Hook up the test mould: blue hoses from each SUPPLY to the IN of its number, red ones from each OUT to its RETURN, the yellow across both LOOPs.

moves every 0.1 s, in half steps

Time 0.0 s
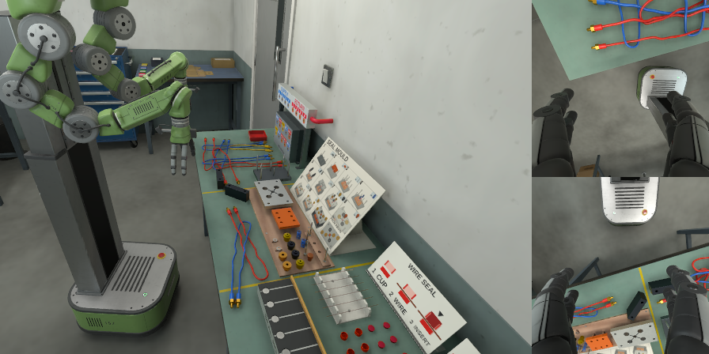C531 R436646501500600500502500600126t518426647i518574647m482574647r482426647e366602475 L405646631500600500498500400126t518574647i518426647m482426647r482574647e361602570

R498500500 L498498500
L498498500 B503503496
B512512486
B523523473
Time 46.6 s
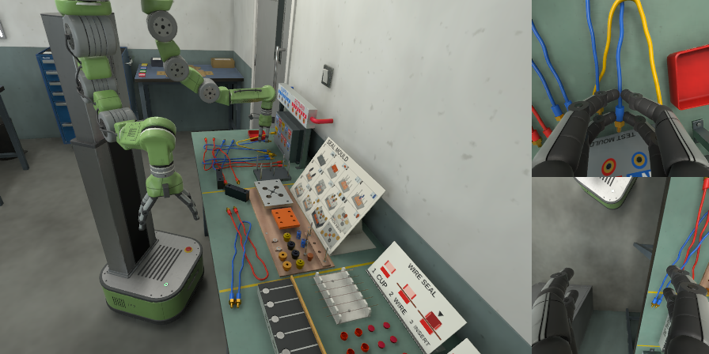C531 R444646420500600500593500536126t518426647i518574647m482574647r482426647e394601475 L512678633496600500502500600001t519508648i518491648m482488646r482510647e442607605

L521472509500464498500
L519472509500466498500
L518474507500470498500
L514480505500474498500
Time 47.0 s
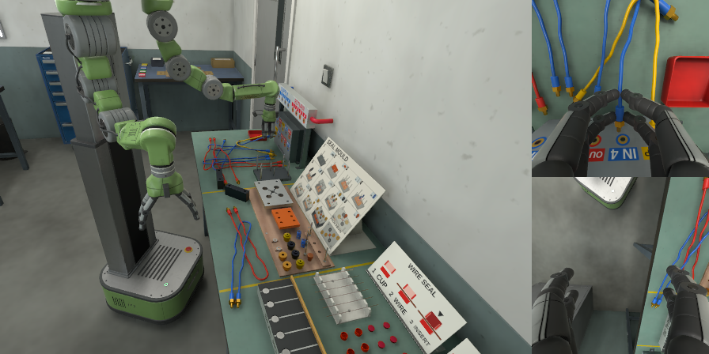C531 R445646420500600500593500536126t518426647i518574647m482574647r482426647e394601475 L516673634498600500477500597000t519508648i518491648m482488646r482510647e446604606

L508488505500484498500
hold
hold
hold
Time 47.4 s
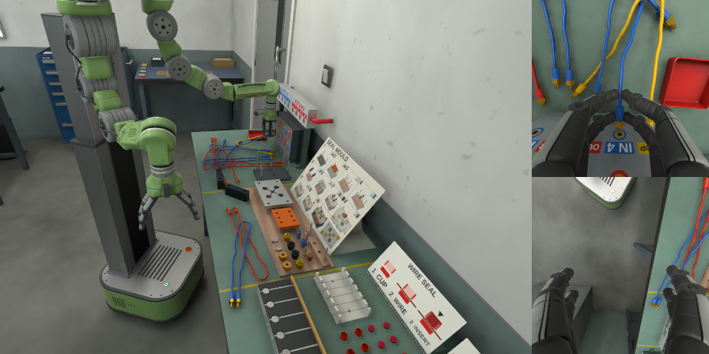C531 R444646420500600500593500536126t518426647i518574647m482574647r482426647e394601475 L517672635498600500472500596000t518508648i518491648m482488646r482510647e447603607

hold
hold
L510504503500498500500
L522512507
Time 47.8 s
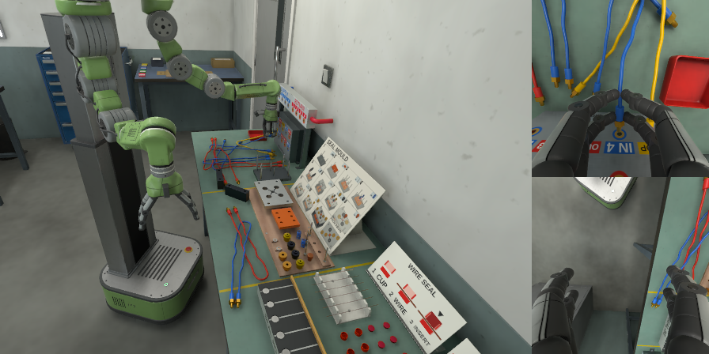C531 R444646420500600500593500536126t518426647i518574647m482574647r482426647e394601475 L519673635498600500472500596000t518508648i518491648m482488646r482510647e448602607

L524512508500498500500
L520510505
L518502505
L516494505
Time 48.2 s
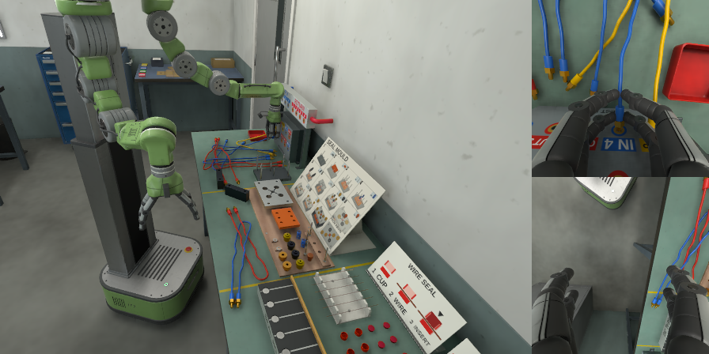C531 R445646420500600500593500536126t518426647i518574647m482574647r482426647e394601475 L523675637497600499471500596000t519508648i518491648m482488646r482510647e453599609

L520492505
L522494505
hold
L516496505
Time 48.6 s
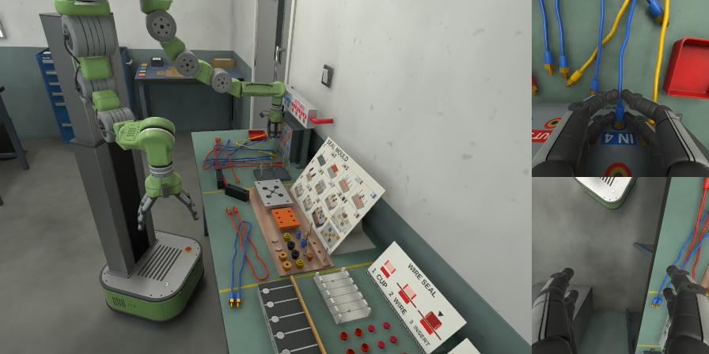C531 R444646419500600500593500536126t518426647i518574647m482574647r482426647e394601475 L525674637498600500471500596000t518508648i518491648m482488646r482510647e456597610

hold
hold
L508496503
L502496500
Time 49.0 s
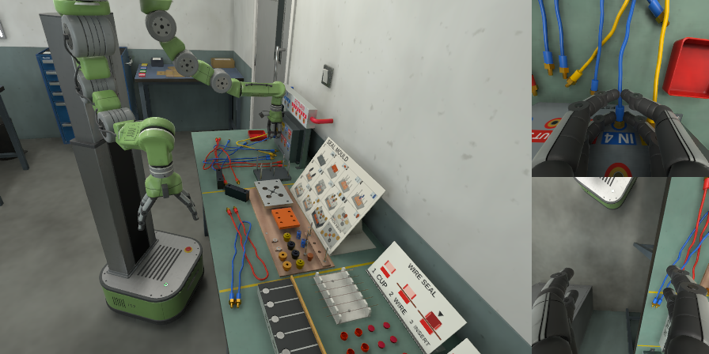C531 R444646419500600500593500536126t518426647i518574647m482574647r482426647e394601475 L524674637498600500471500596000t518508648i518491648m482488646r482510647e456597610

L496496498
L492496497
hold
hold
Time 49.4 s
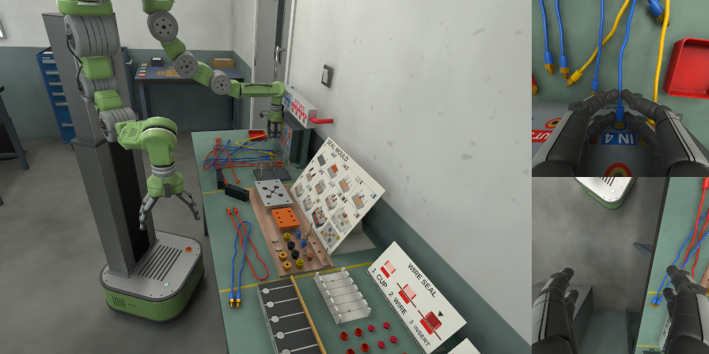C531 R445646420500600500593500536126t518426647i518574647m482574647r482426647e394601475 L524674637498600500471500596000t518508648i518491648m482488646r482510647e454598609

hold
Lt500474484i500539475m500534480r500465478
L492496497t500488492i500521488m500519491r500481490
Lt500505498i500498497m500500499r500501498
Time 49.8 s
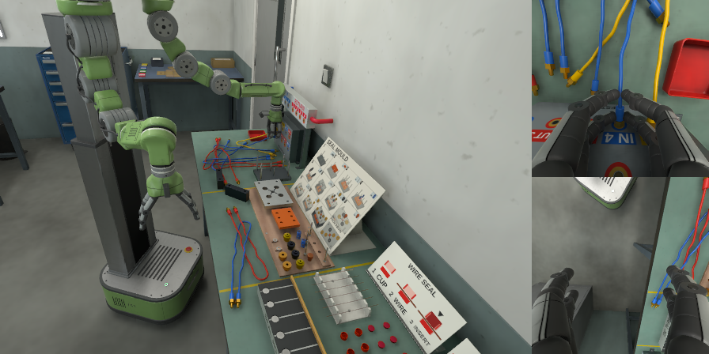C531 R445646420500600500593500536126t518426647i518574647m482574647r482426647e394601475 L524674637498600500471500596001t518509647i518492648m482488646r482511647e454598609

Lt500511499i500490499m500493500r500509500
Lt500512499i500487499m500492500r500509500
Lt500509500m500492500r500509500
Lt500503500i500495500m500497500r500503500
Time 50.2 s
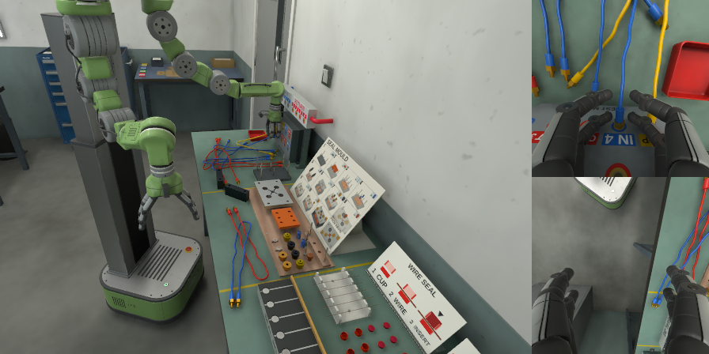C531 R444646420500600500593500536126t518426647i518574647m482574647r482426647e394601475 L523674637498600500471500596024t518520646i518480646m482480646r482520646e453599609

Li500499500
L494494500t500499500
L486482497m500501500
L483472483t500499500e481516489
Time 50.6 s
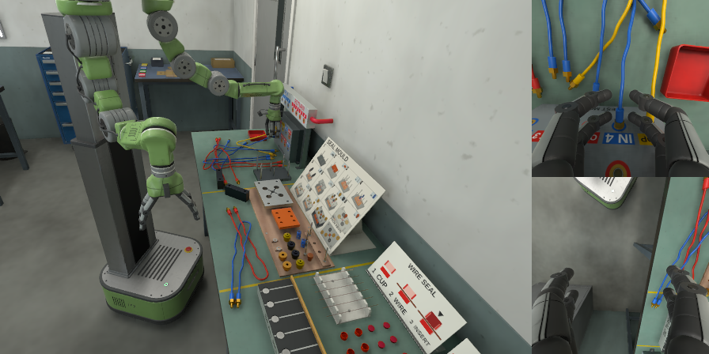C531 R445646420500600500593500536126t518426647i518574647m482574647r482426647e394601475 L522672636498600500471500596023t518520646i518480646m482480646r482520646e452599609

L486470463500498500500e483514481
L496484442498498502500e494508474
L511502425498498502500
L516520413500498502500
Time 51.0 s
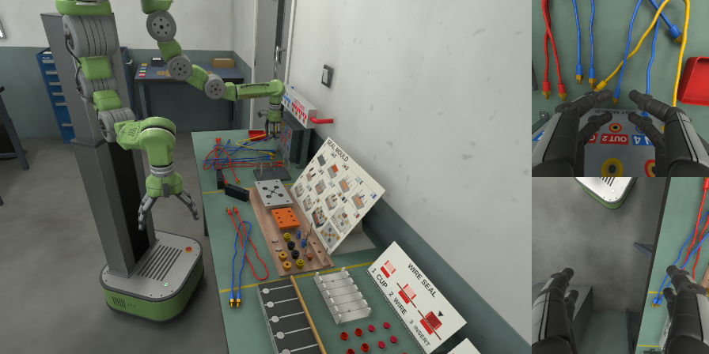C531 R444646420500600500593500536126t518426647i518574647m482574647r482426647e394601475 L523670622498600499470500595023t518519646i518480646m482481646r482520646e450602603

L518526411500496502500
L516528413
L517526415498498500500
L515524419498498500500
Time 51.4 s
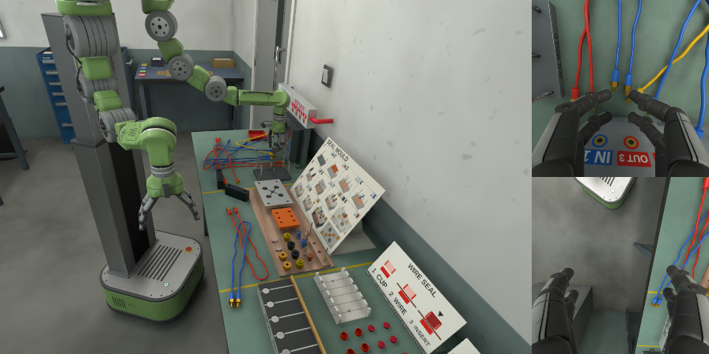C531 R445646420500600500593500536126t518426647i518574647m482574647r482426647e394601475 L526676605496600499468500595023t518519646i518480646m482481646r482520646e453602596

L513522425
L510518441498498500500
L507512458
L503506478
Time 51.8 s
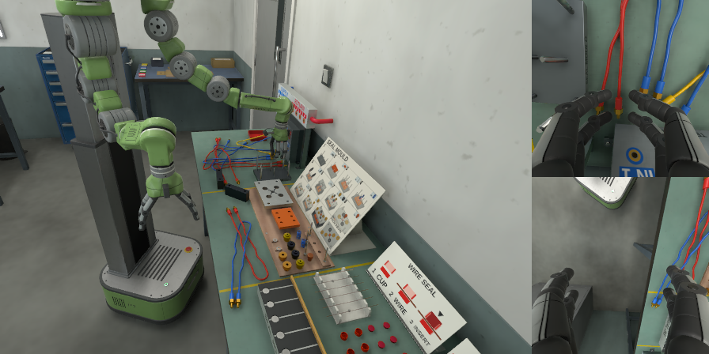C531 R445646419500600500593500536126t518426647i518574647m482574647r482426647e394601475 L529680591496600498467500594023t518519646i518480646m482481646r482520646e456600590

hold
L498498500
hold
hold
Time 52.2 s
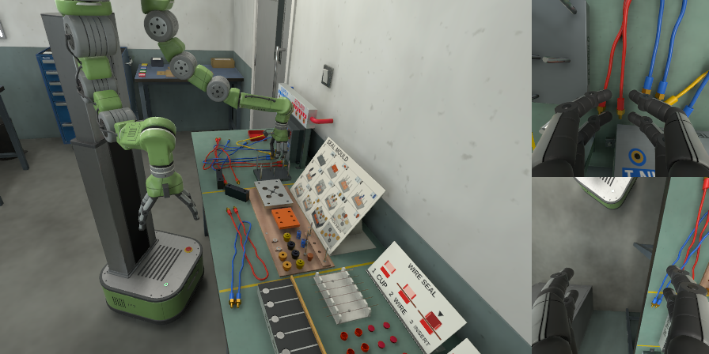C531 R444646420500600500593500536126t518426647i518574647m482574647r482426647e394601475 L529680591496600498467501594023t518519646i518480646m482481646r482520646e456600590

L498512502500504500500
L496526504502506500500
L496532504502506500500
L498532502500504500500
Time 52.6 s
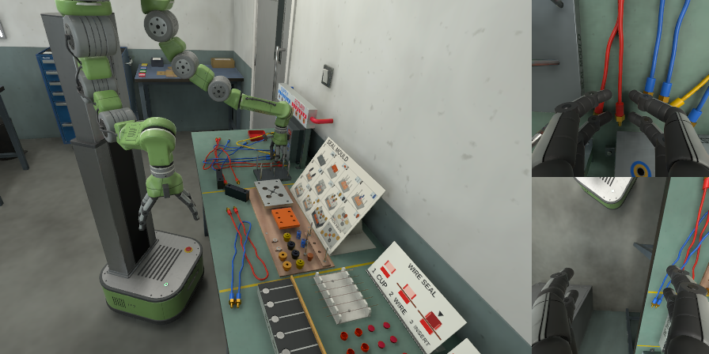C531 R444646420500600500593500536126t518426647i518574647m482574647r482426647e394601475 L529686591495600499470500595023t518519646i518480646m482481646r482520646e458600590

L498528502
L498520502
L496512502
L494508500m500497501
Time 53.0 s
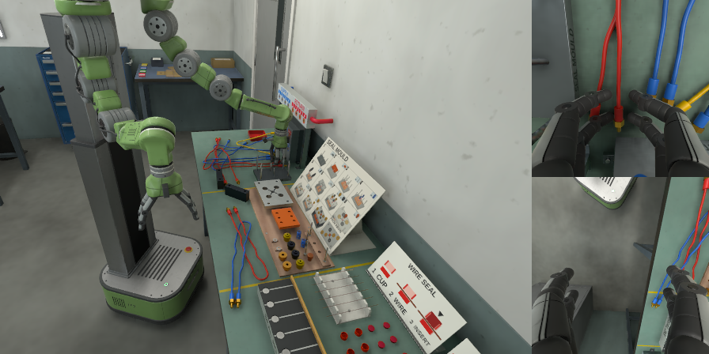C531 R444646420500600500593500536126t518426647i518574647m482574647r482426647e394601475 L529689592496600499470500595023t518519646i518480646m482483646r482519646e460599590

hold
hold
Lt500496500i500504500m500502501r500497501
hold
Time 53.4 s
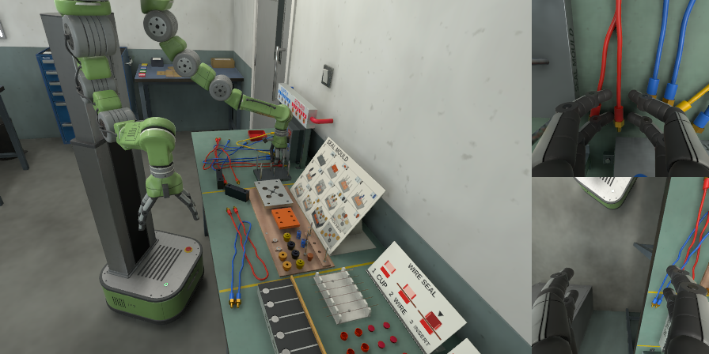C531 R444646419500600500593500536126t518426647i518574647m482574647r482426647e394601475 L529689592496600499470500595020t518517646i518482646m482483646r482519646e460599590

Lt500496500m500503501
Lt500496500i500504500m500504500r500496500
Lt500496500i500504500m500504500r500495500
Lt500496500m500505500
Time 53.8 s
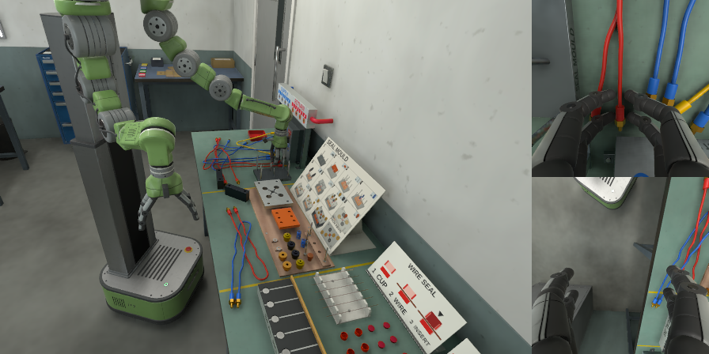C531 R444646419500600500593500536126t518426647i518574647m482574647r482426647e394601475 L530689591497600499470500595010t518512646i518486646m482486646r482518646e460599590

Lt500496500i500504500r500495500
Lt500496500i500504500m500501500r500495500
Lt500496500i500504500m500499500r500495500
Lt500496500i500504500r500495500
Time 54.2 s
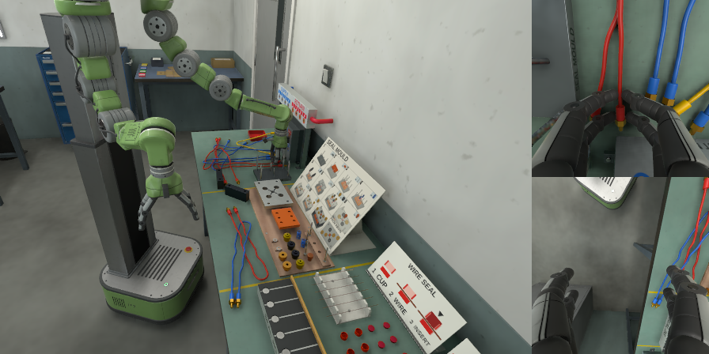C531 R444646419500600500593500536126t518426647i518574647m482574647r482426647e394601475 L530689592497600499470500596003t518509647i518489647m482486646r482516647e460599590

Lt500495500i500505500r500495500
Lt500495500r500495500
Lt500494499i500506499r500495500
Lt500497499i500505499r500495500
Lt500492497i500510496m500507498r500493498
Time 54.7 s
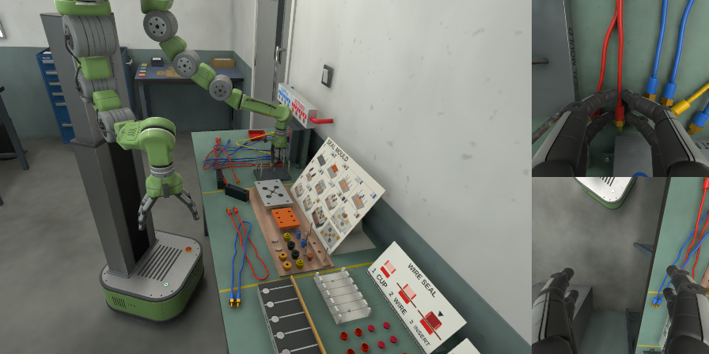C531 R444646420500600500593500536126t518426647i518574647m482574647r482426647e394601475 L530689592496600500470499595002t518507648i518489648m482485647r482514647e460599590

Lt500482491i500524488m500521491r500478490
Lt500473484i500536477m500533481r500466480
Lt500470481i500540473m500536478r500464477
L494500498m500535478
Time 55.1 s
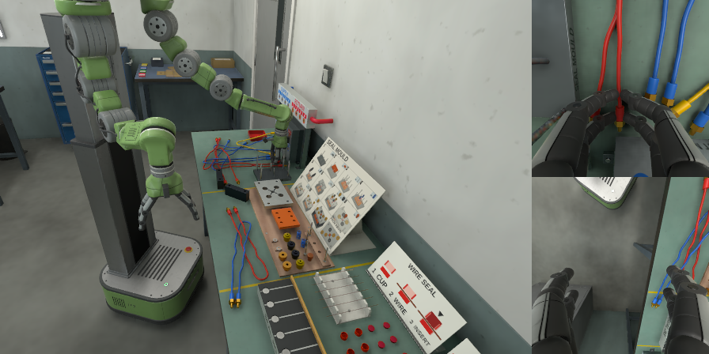C531 R444646420500600500593500536126t518426647i518574647m482574647r482426647e394601475 L530689592496600499470500596001t518506648i518490648m482488646r482511646e460599590

L496484500
L498470500
L500462502500498498500t500476486i500533480m500527485r500473485
L498472502t500481490i500527486m500521490r500479490
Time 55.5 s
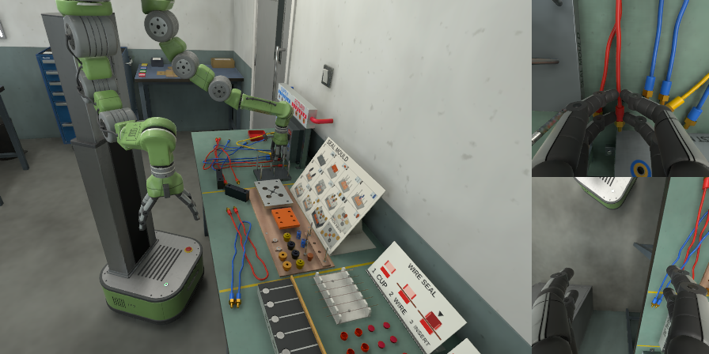C531 R445646420500600500593500536126t518426647i518574647m482574647r482426647e394601475 L530684591496600499470500595001t518506648i518490648m482488646r482511646e458600590

L498486502t500485492i500522489m500516493r500484493
hold
L500498500t500484492
hold
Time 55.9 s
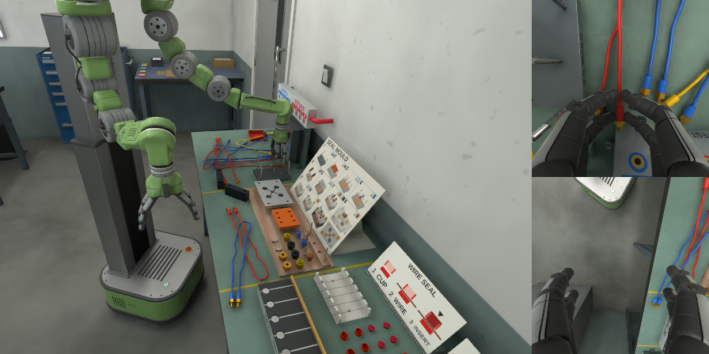C531 R444646420500600500593500536126t518426647i518574647m482574647r482426647e394601475 L530683592496600499470500595001t518507648i518490648m482488646r482511646e457600590

hold
L493490514
L490480527
L485470545
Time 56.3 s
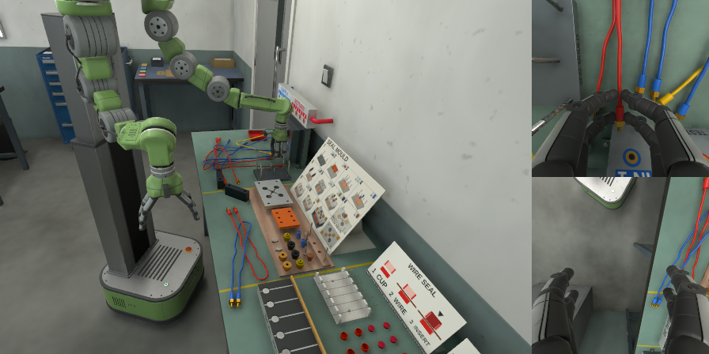C531 R445646419500600500593500536126t518426647i518574647m482574647r482426647e394601475 L529681594496600499470500595001t518507648i518490648m482488646r482511646e456601591

L480462561500502500500
L480456569t500483491i500524488m500518491r500482491
L479454571500502500500t500480489i500527485m500522489r500478488
L479454571t500477487i500531482m500525486r500474486
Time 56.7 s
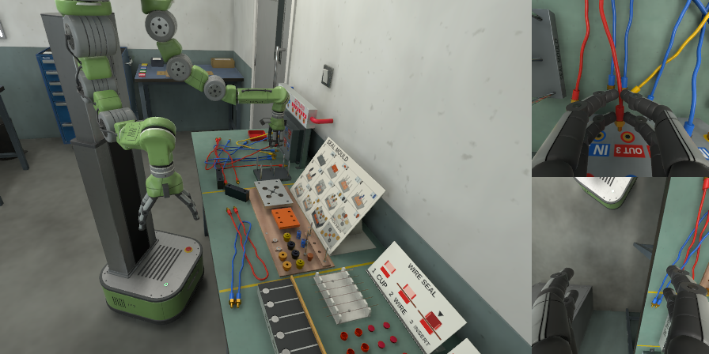C531 R444646420500600500593500536126t518426647i518574647m482574647r482426647e394601475 L525673607497600499471500596001t518507648i518490648m482488646r482511646e451602597

L477454571t500475486i500534479m500529484r500471484
L477454573500500500500t500473484i500537476m500532481r500468481
L479454571t500471482i500540473m500534479r500465478
L480456567
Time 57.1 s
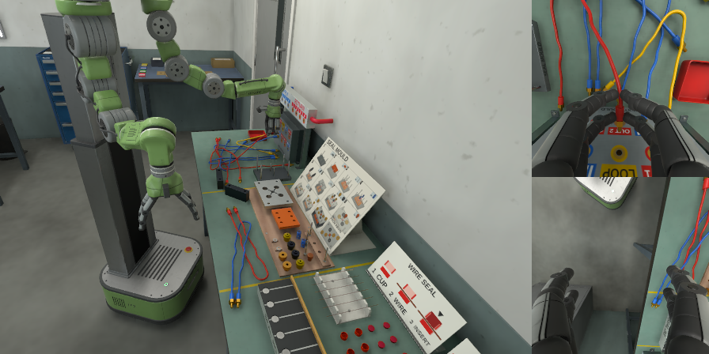C531 R444646420500600500593500536126t518426647i518574647m482574647r482426647e394601475 L520662624497600498471501596001t518506647i518490648m482488646r482511646e448600603

L482460561500502500500r500466478
L487470545
L490480529
L495490514
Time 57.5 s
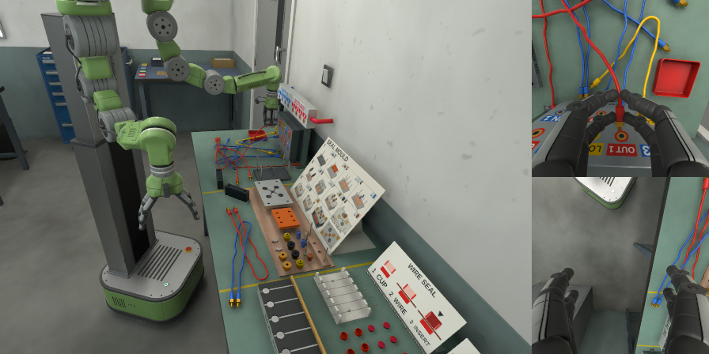C531 R444646420500600500593500536126t518426647i518574647m482574647r482426647e394601475 L518656634497600498472501596001t518506647i518490648m482488646r482511646e447598607

L498496502502500500500
hold
hold
hold
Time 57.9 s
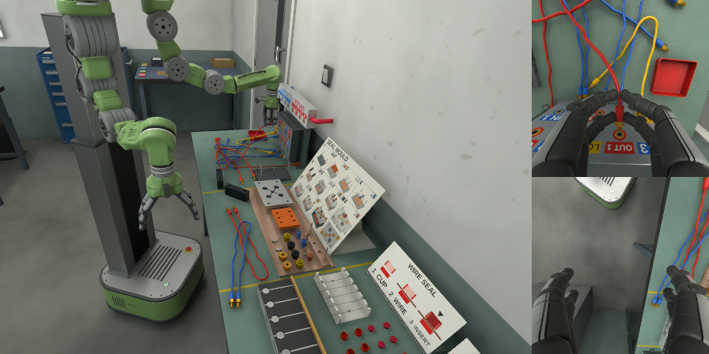C531 R445646420500600500593500536126t518426647i518574647m482574647r482426647e394601475 L517655635497600499472500596001t518506647i518490648m482488646r482511646e447598607

L508506505500502500500
L517512509500504500500
L521510509500504500500
L520508507
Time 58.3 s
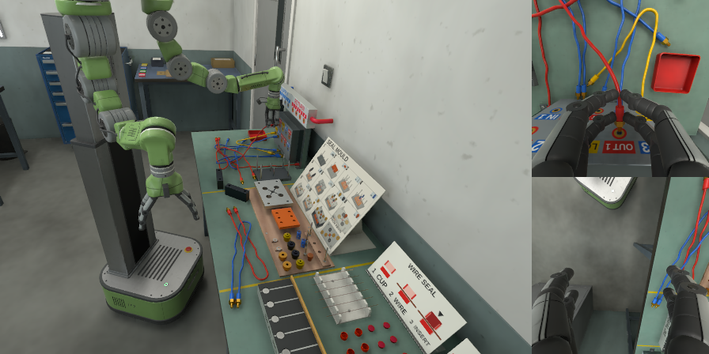C531 R444646420500600500593500536126t518426647i518574647m482574647r482426647e394601475 L520657636497600499474500596000t518506647i518490648m482488646r482511646e451597609

L518502505
L516494505
L520494507
L522498507
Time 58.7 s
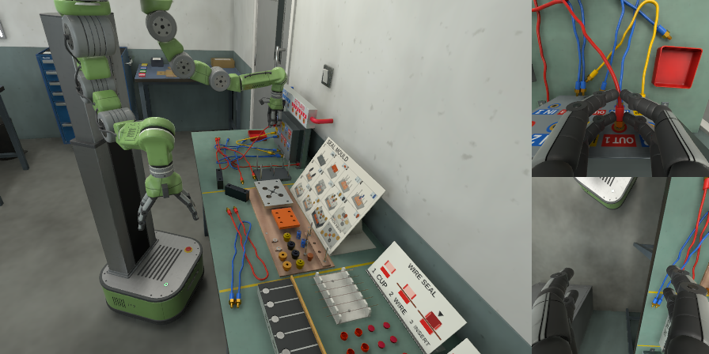C531 R444646419500600500593500536126t518426647i518574647m482574647r482426647e394601475 L524657637496600499474500597000t518506647i518490648m482488646r482510645e455594610

L518496505
hold
hold
hold
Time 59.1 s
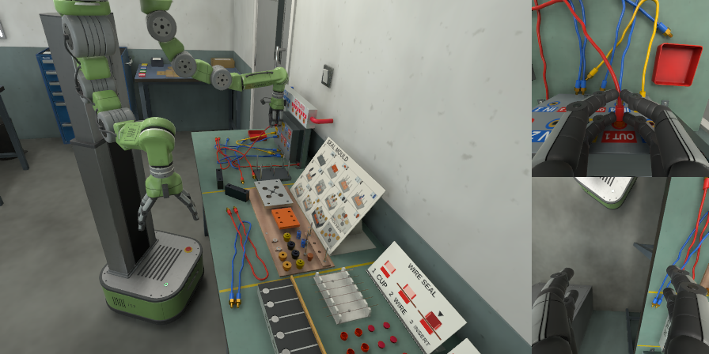C531 R444646419500600500593500536126t518426647i518574647m482574647r482426647e394601475 L525657637496600499474500597000t518506647i518490648m482488646r482510645e456593610

L500498502
L494498500
L494498500
L494498500
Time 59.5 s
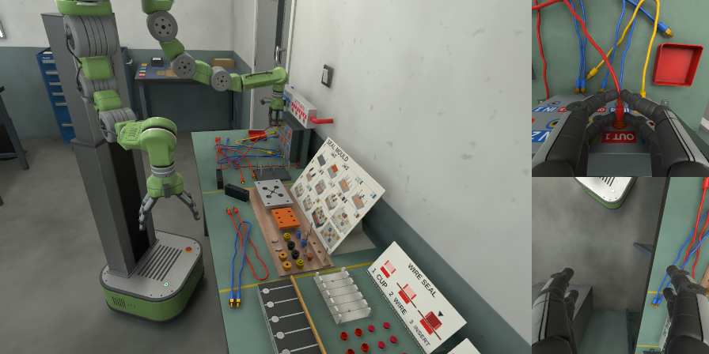C531 R445646420500600500593500536126t518426647i518574647m482574647r482426647e394601475 L525657637497600499474500597000t518506647i518490648m482488646r482510645e455594610

hold
hold
L496498500r500467479
L498498500t500481488i500530482m500526486r500475486
Lt500498496i500509494m500508497r500493497
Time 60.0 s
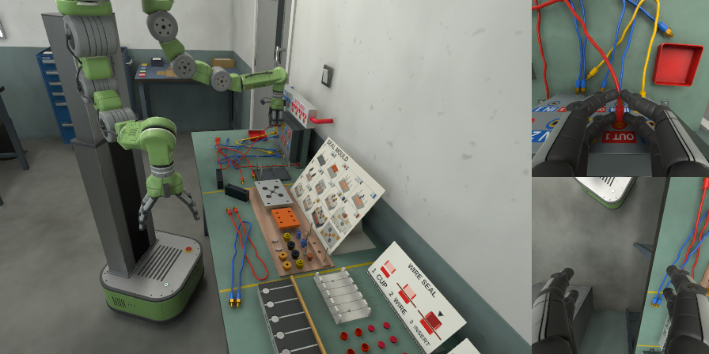C531 R445646420500600500593500536126t518426647i518574647m482574647r482426647e394601475 L525657637497600499474500597000t518506647i518490648m482488646r482510645e455594610

L498498500t500511499i500493499m500494501r500507501
Lt500513499i500490499m500492501r500509501
Lt500513500i500489500m500492501r500509501
Lt500506501i500493501r500506501
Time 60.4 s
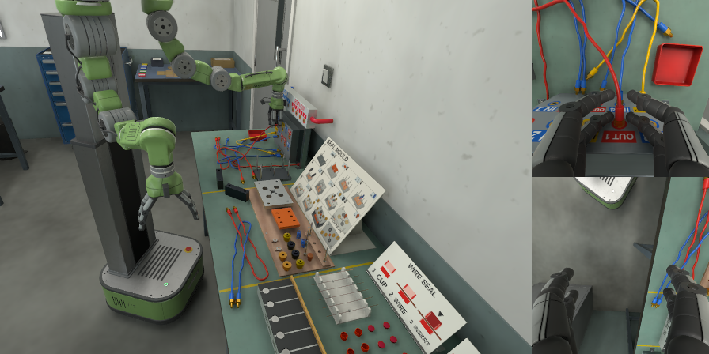C531 R444646420500600500593500536126t518426647i518574647m482574647r482426647e394601475 L525657637497600499474500597016t518517646i518484646m482483646r482517646e455594610

L494494498t500501500i500498500m500499500r500502500
L482482495
L475472482500502500500t500499500i500501500r500499500
L480472461500506500500
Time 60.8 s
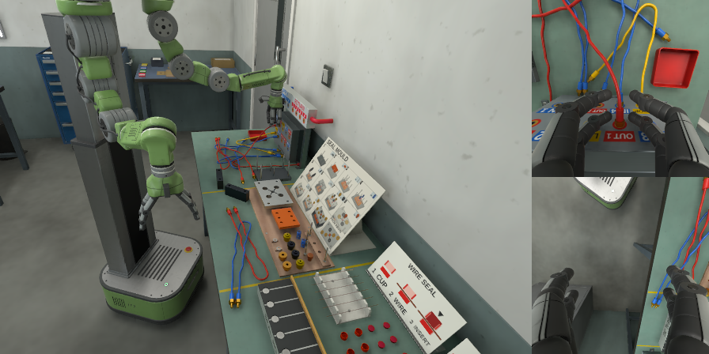C531 R445646420500600500593500536126t518426647i518574647m482574647r482426647e394601475 L522654636497600499475500597023t518520646i518480646m482480647r482520647e452595608

L494492441500510500500
L510534435500512500500
L520568435500512500500
L524582437498512500500
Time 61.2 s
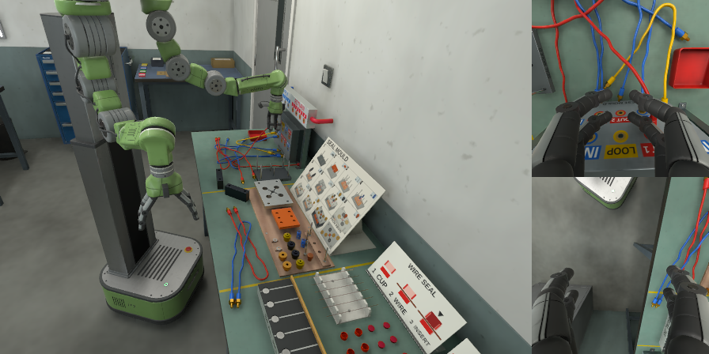C531 R444646420500600500593500536126t518426647i518574647m482574647r482426647e394601475 L524660622497600500483500599023t518519646i518481647m482480647r482519647e451598602

L524580441498512498500
L519574447500512498500
L515564455500510498500
L510546467500506496500
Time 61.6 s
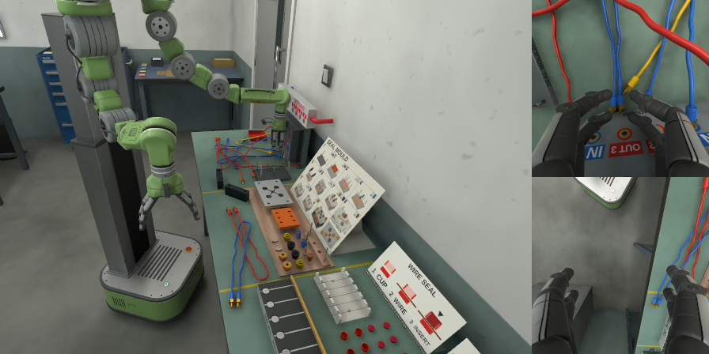C531 R445646420500600500593500536126t518426647i518574647m482574647r482426647e394601475 L529677611497600499491500600023t518519646i518481647m482480647r482519647e455600598

L505526480500504496500
L503510492
hold
L498498502500500500500
hold
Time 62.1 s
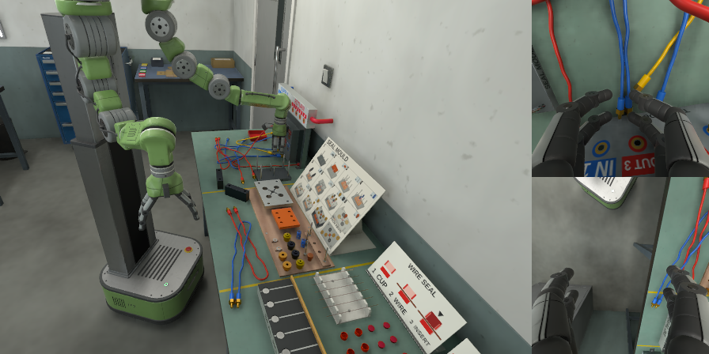C531 R444646420500600500593500536126t518426647i518574647m482574647r482426647e394601475 L530681608498600500493500600023t518519646i518481647m482480647r482519647e456600597

hold
L496512500500504500500t500496500i500504500m500505500r500495500
L494526500500506500500t500495500i500505500
L494528500500506500500i500505500m500505500r500495500
